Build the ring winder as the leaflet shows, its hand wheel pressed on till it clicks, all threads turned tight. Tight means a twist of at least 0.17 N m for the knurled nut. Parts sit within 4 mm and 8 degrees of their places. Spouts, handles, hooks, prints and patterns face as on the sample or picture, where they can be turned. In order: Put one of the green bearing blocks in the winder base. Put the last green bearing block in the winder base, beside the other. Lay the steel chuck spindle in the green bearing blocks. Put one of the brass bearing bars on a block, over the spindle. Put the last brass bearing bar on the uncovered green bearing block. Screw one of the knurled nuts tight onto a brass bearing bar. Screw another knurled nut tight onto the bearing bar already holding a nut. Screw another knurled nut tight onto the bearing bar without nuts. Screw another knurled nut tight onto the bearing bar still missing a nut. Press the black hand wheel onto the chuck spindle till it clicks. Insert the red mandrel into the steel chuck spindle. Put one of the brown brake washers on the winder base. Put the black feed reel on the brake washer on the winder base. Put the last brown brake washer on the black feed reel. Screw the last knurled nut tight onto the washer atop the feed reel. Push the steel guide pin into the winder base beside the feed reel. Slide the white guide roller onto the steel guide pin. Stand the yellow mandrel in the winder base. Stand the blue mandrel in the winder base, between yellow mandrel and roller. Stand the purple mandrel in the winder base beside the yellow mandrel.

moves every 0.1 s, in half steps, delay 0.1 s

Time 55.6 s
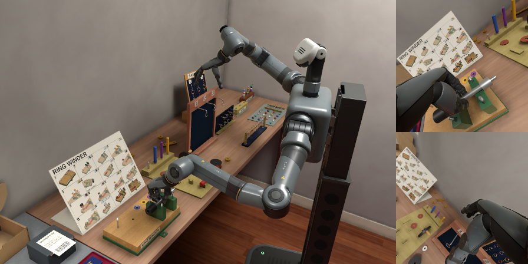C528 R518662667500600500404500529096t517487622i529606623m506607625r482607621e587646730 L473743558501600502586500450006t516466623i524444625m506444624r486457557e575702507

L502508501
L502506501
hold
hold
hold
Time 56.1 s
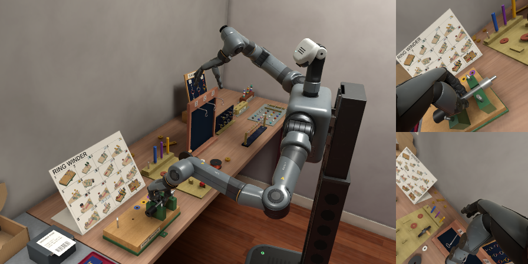C528 R519662667500600500404500529096t517487622i529606623m506607625r482607621e587646730 L473745558501600502586500450006t516466623i524444625m506444624r486457557e575703507

Lt509461479i498524488m500518490
Lt509462481i498523489
L500500500500500500500t504481493i499512496m500509496
Lt499500500i500501500m500500499
Lt499501500i500499500m500499500
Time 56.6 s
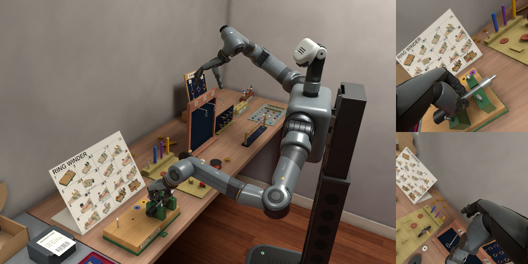C528 R519662667500600500404500529096t517487622i529606623m506607625r482607621e587646730 L473745558501600502586500450007t517466623i524443626m506443625r486457557e575703508

Lt499501500i500499500m500498500
Lt500501499i500498499
Lt500502499i500497499m500497499
Lt500508500i501487500m500492500r500500503
Lt500512500i501484499m500486500r500502507
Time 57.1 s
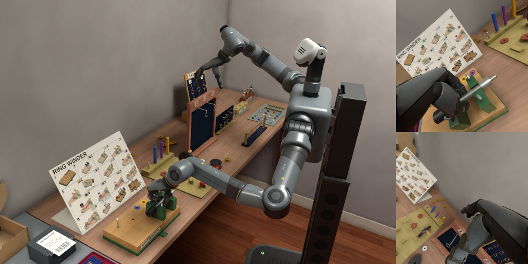C528 R519662667500600500404500529096t517487622i529606623m506607625r482607621e587646730 L473745558501600502586500450014t516470623i525440625m506440624r486457557e575703508

hold
Lt500505500i501495499r500503508
Li500499500r500500509
Lm500499500r500499509
L496494502r500497508
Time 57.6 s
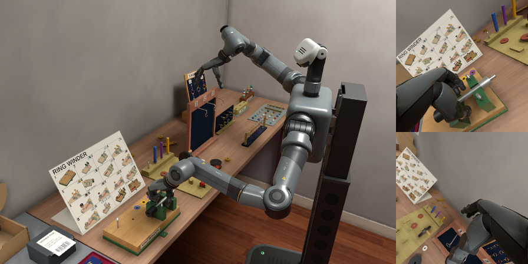C528 R519662667500600500404500528096t517487622i529606623m506607625r482607621e587646730 L474745558501600502587500450038t516480623i526426624m506427625r487462565e575703507

L496484502
L501460498r500497503
L512432491r500500497
L535426474500508500500r500501495
L561440456500518500500r500501495
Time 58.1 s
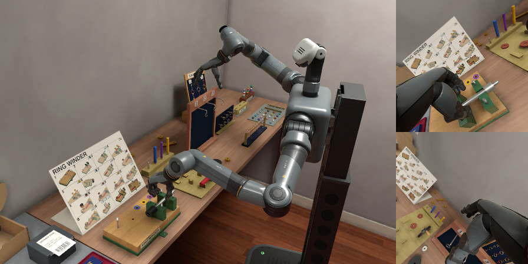C528 R518662667500600500404500529096t517487622i529606623m506607625r482607621e587646730 L475734557501600502586500449038t516480623i526426624m506426625r487459570e575699506

L577456443500524500500
R500500497 L584470436497524500500
L582480439497524500500
L573486448498522499500
R500500503 L551498463498516499500
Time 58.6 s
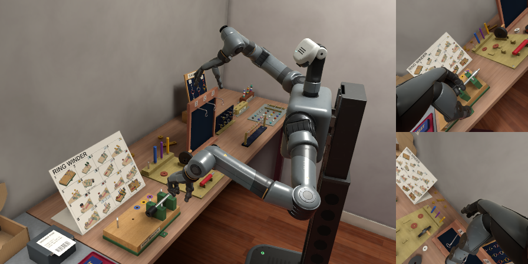C528 R519662666500600500404500528096t517487622i529606623m506607625r482607621e587646730 L496724541499600501573501432038t516480623i526426624m506426625r487460567e594696499

L526514480498510499500
L509516492
L501508498501502498500
L500502500
hold
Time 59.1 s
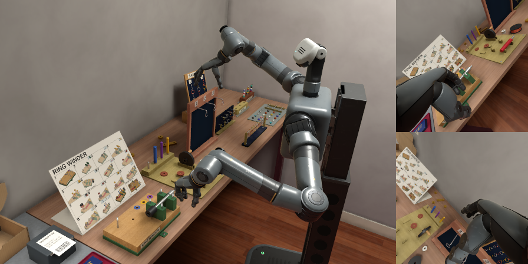C528 R518662667500600500404500529096t517487622i529606623m506607625r482607621e587646730 L501726537500600501569500427038t516480623i526426624m506426625r487460567e601698499

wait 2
B500500498
B500500488
B500500471
R502500504 L500500503 B500500452
R502500507 L500498507 B500500441
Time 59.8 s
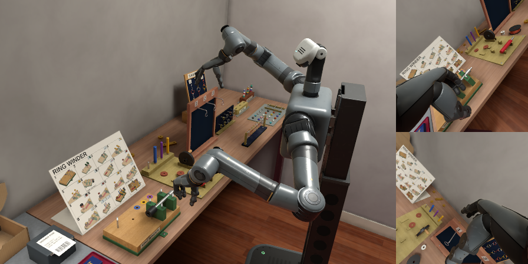C528 R520662670500600501405500532096t517487622i529606623m506607625r482607621e591646732 L498726542500600501566501425038t516480623i526426624m506426625r487460567e597698500

B500500440
B500500448
B500500462
B500500480
L499502494 B504500496
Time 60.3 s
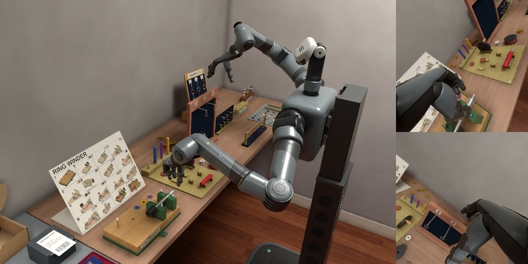C528 R534662693500600500414500550096t517487622i529606623m506607625r482607621e616646738 L487726572500600500549500413038t516480623i526426624m506426625r487460567e574697510

R498500496 L499502494 B515500502
B530500502
B542500501
L491504508 B551500500
B558500499
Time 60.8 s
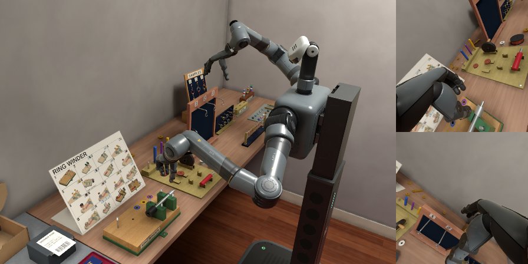C528 R526662699500600501414499551096t517487622i529606623m506607625r482607621e607646744 L477726577500600501549501413038t516480623i526426624m506426625r487460567e564698517

B559500499
B556500499
B549500499
B538500500
B525500500
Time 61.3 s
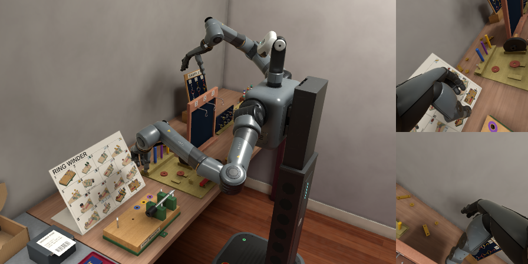C528 R496663717501600500414501551096t517487622i529606623m506607625r482607621e577646762 L447727595501600500549500413038t516480623i526426624m506426625r487460567e534698534

B511500500
hold
hold
hold
hold
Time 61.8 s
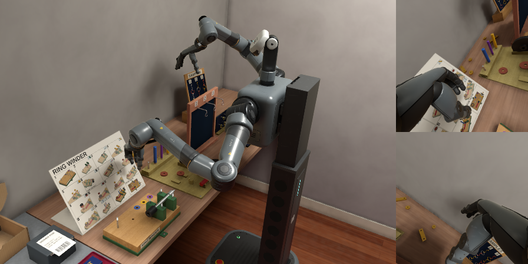C528 R493662718500600500414500551096t517487622i529606623m506607625r482607621e575646763 L445726597500600501549500413038t516480623i526426624m506426625r487460567e532698536

R495502504
hold
hold
hold
Lt500503501i500496501m500503499
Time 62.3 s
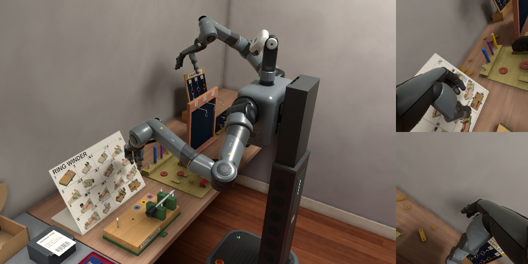C528 R493662719500600500414500551096t517487622i529606623m506607625r482607621e575646763 L444726597500600500549500413038t516480623i526426624m506426625r487460567e532698536

Lt500512502i501486502m500516489
Lt500523501i502476501m500527472
Lt501527498i503476499m500523462
Lt501521497i502483497m500513467
hold
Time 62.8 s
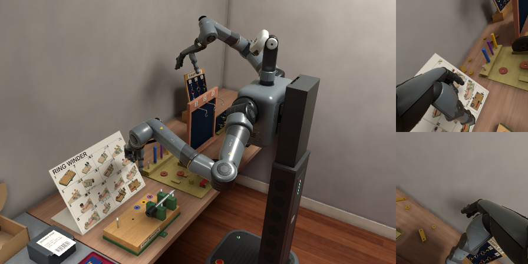C528 R493662719500600500414500551096t517487622i529606623m506607625r482607621e575646763 L444726597500600500549500413058t516502625i528403626m506452597r487460567e532698536

Lm500502492
Lm500501494
hold
L502492501500502500500m500500497
L501482506500506500500t500498501i500504502
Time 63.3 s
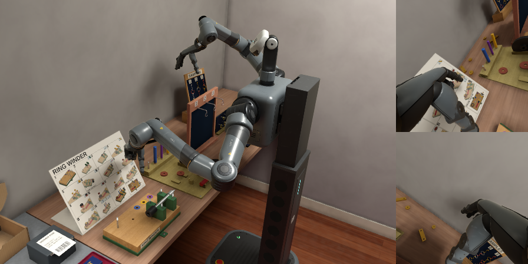C528 R493662719500600500414500551096t517487622i529606623m506607625r482607621e575646763 L444726597500600500549500413071t517513622i529395624m506457576r487460567e532698536

L498484529500512500500i499506502
L495492552500518500500t500491502i499513503m500500498r500500499
L494496574500524500500t500497501i500501500m500499500r500499500
L493500588500530500500i501495499m500500501r500500501
L492504595500534500500i501491498m500500501r500500501
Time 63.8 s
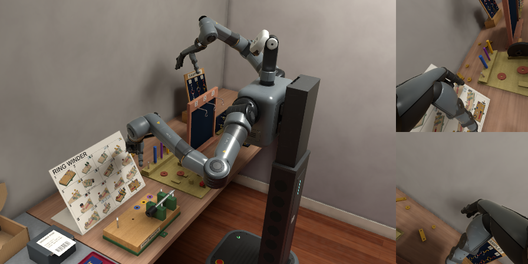C528 R493662718500600500414500551096t517487622i529606623m506607625r482607621e575646763 L444723608500600500536500407059t517507623i528408627m506456574r487460566e523695538

L493506601502534501500
L493506604502532501500
L495506605502532501500
L495506605503532500500
L496508603503532500500
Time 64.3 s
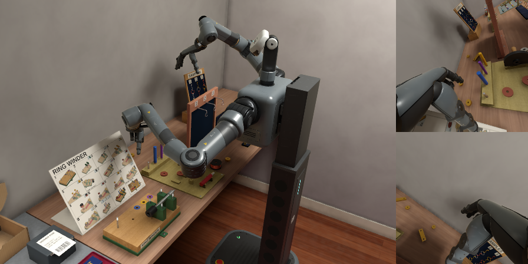C528 R493662719500600500414500551096t517487622i529606623m506607625r482607621e575646763 L442725635500600499505499400065t517509623i529399625m506456575r487460567e502693550

L503514604502532501500
L511520600502534501500
L521528597502534501500
L530534592502532501500
L537542587500532500500
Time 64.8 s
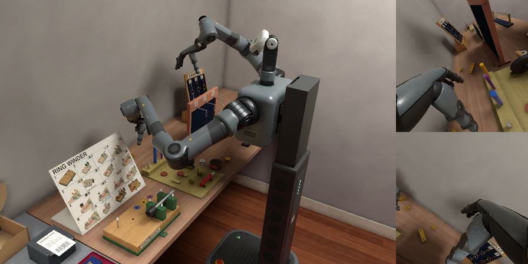C528 R493662719500600500414500551096t517487622i529606623m506607625r482607621e575646763 L444730663500600500474500404065t517509623i529399625m506456575r487460567e488699572

L542544583500532500500
L545546580502532501500
L545548580502532501500
L545546580502532501500
L543546579502532501500
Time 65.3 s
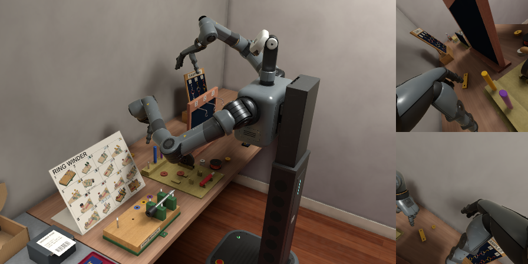C528 R493662719500600500414500551096t517487622i529606623m506607625r482607621e575646763 L455743686500600500445500416065t517509623i529399625m506456575r487460567e484705592

L544546577500530500500
L544544577500530500500
L539540568502528501500
L533532556502522501500
L522522540502514501500
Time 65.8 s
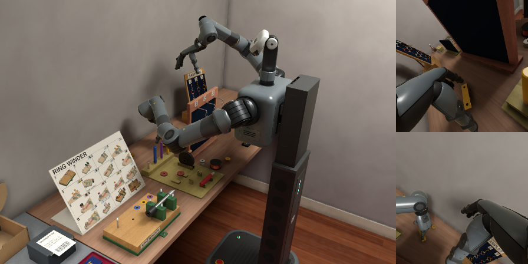C528 R493662719500600500414500551096t517487622i529606623m506607625r482607621e575646763 L467755707500600500423500436065t517509623i529399625m506456575r487460567e485707615

L513512523502508501500
L505506509500504500500
L500502503500502500500
L500500500
hold
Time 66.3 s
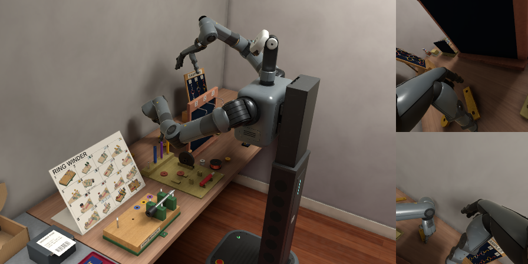C528 R493662719500600500414500551096t517487622i529606623m506607625r482607621e575646763 L470759713500600500418500443065t517509623i529399625m506456575r487460567e487706623

hold
L500506500
L499514502
L499520502
L500520500
L501518498
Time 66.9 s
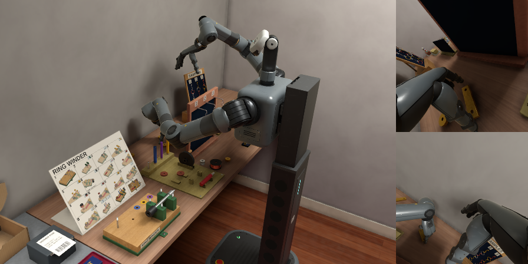C528 R493662719500600500414500551096t517487622i529606623m506607625r482607621e575646763 L470761713500600500418500443065t517509623i529399625m506456575r487460567e487707624

L500516500
L500510500
hold
hold
hold
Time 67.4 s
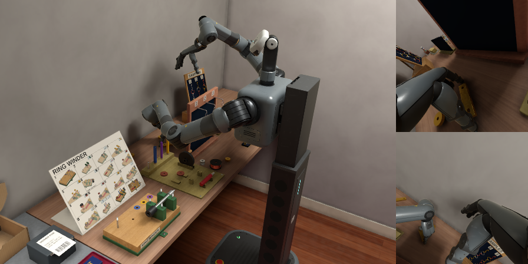C528 R493662719500600500414500551096t517487622i529606623m506607625r482607621e575646763 L470765713500600500418500443065t517509623i529399625m506456575r487460567e488707624

Lt500494501i500504500
hold
Lt500495500i500503499
Lt500497499i500503499
Lt500497500i500504500
Lt500498500i500506500
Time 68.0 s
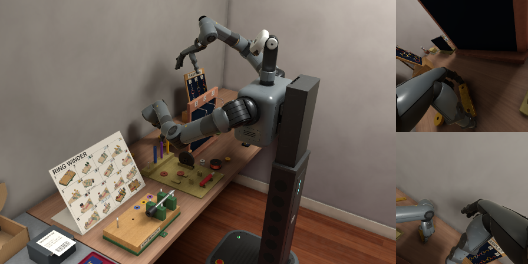C528 R493662719500600500414500551096t517487622i529606623m506607625r482607621e575646763 L470765713500600500418500443055t517502624i528405625m506456575r487460567e488707624

Lt500501500i500506500
Lt500493501i500507501r500500499
L500502500t500483501i499513501m500500497r500500497
Lt501473500i499520500
L500504500t501476500m500500497r500500497
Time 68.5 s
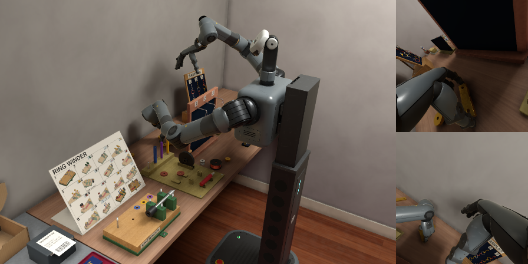C528 R493662719500600500414500551096t517487622i529606623m506607625r482607621e575646763 L470765713500600500418500443052t516500624i528408625m506456573r487460565e488707624

Li498522500m500500497r500500497
L500502500t503477500m500500497r500500497
Lt504477500m500500497r500500497
L500502500500500500500
Lm500500497r500500497
hold
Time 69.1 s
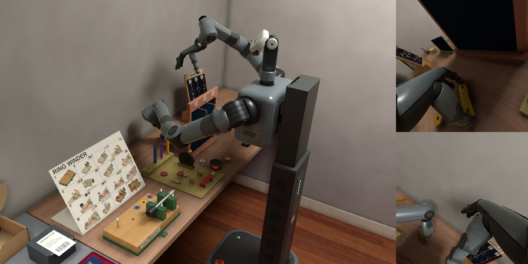C528 R493662719500600500414500551096t517487622i529606623m506607625r482607621e575646763 L470765713500600500418500443051t515499624i528408625m506456568r487460560e488707624

hold
L500490500t505477500m500500497r500499498
L500474497
L493452490500494500500
L486438479500488500500t503477500m500499499r500498499
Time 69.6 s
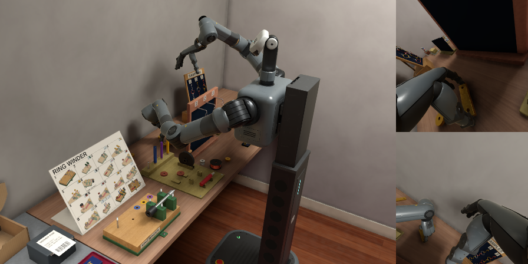C528 R493662719500600500414500551096t517487622i529606623m506607625r482607621e575646763 L470763713500600500418500443051t517499624i528408625m506456564r487459557e487707623

L476434466500478500500
L469434456500468500500
L462432448500466500500
L458428443500466500500
L460428437498466499500
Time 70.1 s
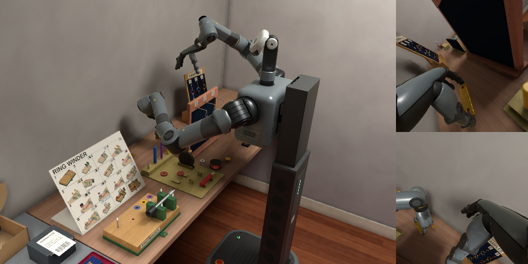C528 R493662719500600500414500551096t517487622i529606623m506607625r482607621e575646763 L463745703499600500433500425052t517499624i528408625m506455563r486457556e483706608

L466432433500466497500
L473444424500464500500
L482456413500464500500
L495472405498466499500
L504484400498466499500e536490394
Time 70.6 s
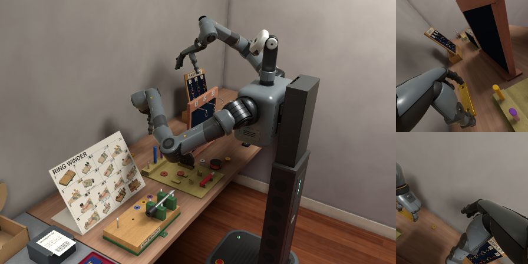C528 R493662719500600500414500551096t517487622i529606623m506607625r482607621e575646763 L454728683499600500462500407052t517499624i528408625m506455563r486457556e484703586

L509494396500466500500e548484388
L512498396500468500500e559484394
L512500396498468499500
L512500396498466499500
L512498396498466499500
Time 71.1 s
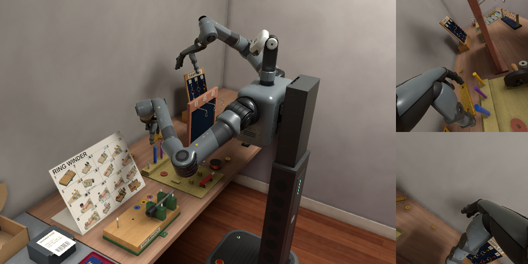C528 R493662719500600500414500551096t517487622i529606623m506607625r482607621e575646763 L456726654500600501494500400052t517499624i528408625m506455563r486457556e499699557

L512498396498468499500
L512500396498468499500e596504445
L512500393498466499500
L512500393498466499500
L512500396500466500500
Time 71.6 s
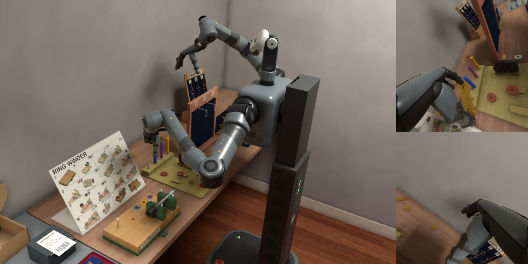C528 R493662719500600500414500551096t517487622i529606623m506607625r482607621e575646763 L460726625500600501526501403052t517499624i528408625m506455563r486457556e524698538

L512502393498466499500
L512502393498466499500
L512500393498466499500
L512500393498466499500
L512502393498466499500
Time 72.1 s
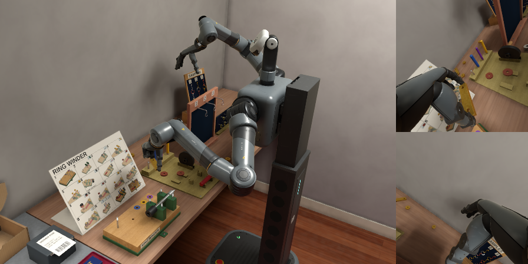C528 R493662719500600500414500551096t517487622i529606623m506607625r482607621e575646763 L463726597499600501555501417052t517499624i528408625m506455563r486457556e551702535

L513502391498466499500
L513500394500468500500
L514500397500466500500
L512502403498464499500
L509506416498466499500
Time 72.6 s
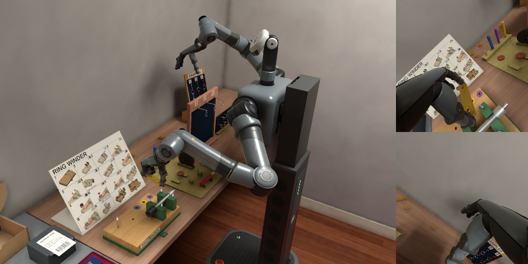C528 R493662719500600500414500551096t517487622i529606623m506607625r482607621e575646763 L466726567499600501579501439052t517499624i528408625m506455563r486457556e569703538

L508516431498472499500e521526521
L509526446500480500500e512536527
L505528471500486500500
L500522493497490500500
L499512502
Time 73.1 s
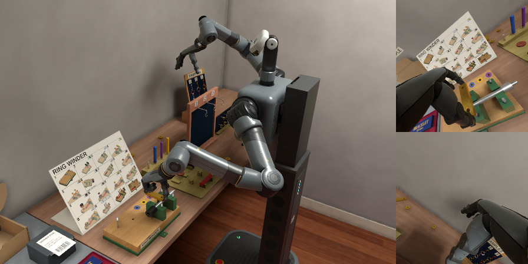C528 R493662718500600500414500551096t517487622i529606623m506607625r482607621e575646763 L468731550500600501591501459052t517499624i528408625m506455563r486457556e575709544

hold
hold
hold
L503500500502502501500
L503502500500504503500
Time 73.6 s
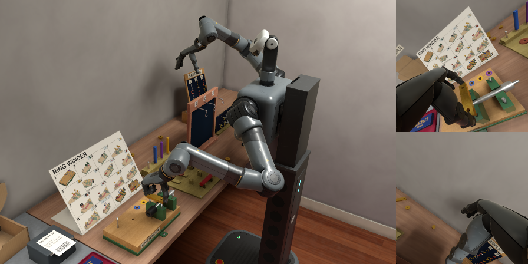C528 R493662718500600500414500551096t517487622i529606623m506607625r482607621e575646763 L468733550499600500592500461052t517499624i528408625m506455563r486457556e575709544

L503506500
L503510500t504477500
L501510498
L500510500
L500510500
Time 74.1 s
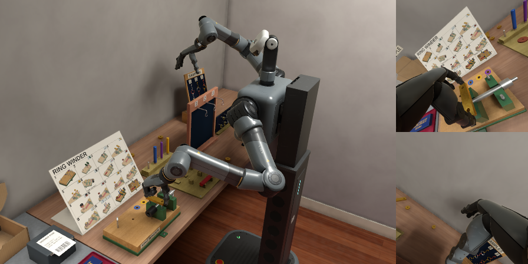C528 R493662719500600500414500551096t517487622i529606623m506607625r482607621e575646763 L468736550498600500591501459052t517499624i528408625m506455563r486457556e577710545

L500510500
L500510500
L500510500
L502508501
L500508503
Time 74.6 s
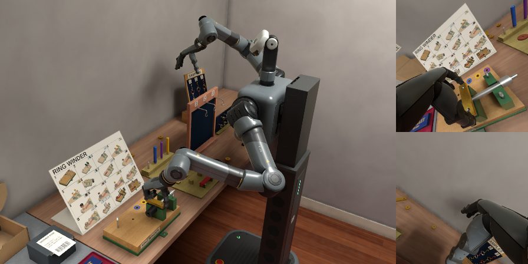C528 R493662719500600500414500551096t517487622i529606623m506607625r482607621e575646763 L468739550498600500591501459052t518500624i528408625m506455563r486457556e577711546

L499510502
L500510500
hold
hold
L502500501
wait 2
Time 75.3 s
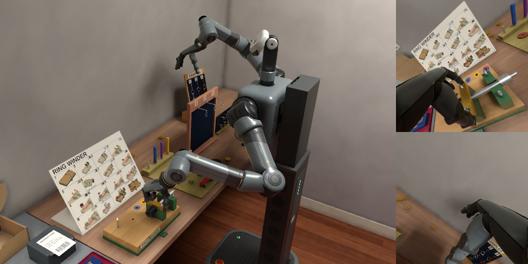C528 R493662719500600500414500551096t517487622i529606623m506607625r482607621e575646763 L468741550498600500591502459052t517499624i528408625m506455563r486457556e577711547

hold
L500500500t502488501i499511501
Lt501500500i500501500
Lt500501500i500499500
Lt500502500i500499500
Lt500502500i500498500
Lt500502500i500498500
Lt500504500i500495500m500501504r500502504
Lt500504500m500500506r500503506
Lm500500506r500503507
Lm500500506r500501506
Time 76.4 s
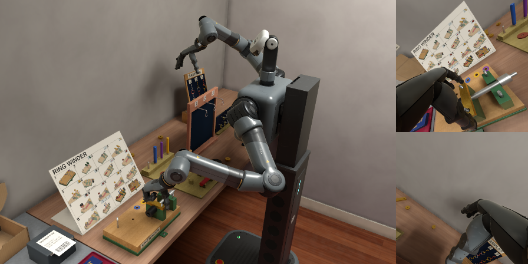C528 R493662719500600500414500551096t517487622i529606623m506607625r482607621e575646763 L468741550498600500591501459061t517506624i528401625m506456567r487459560e577711547

L500496500m500500505r500500504
L500490500m500501504r500500503
L500480500
L500470500r500500501
L500470500m500500501
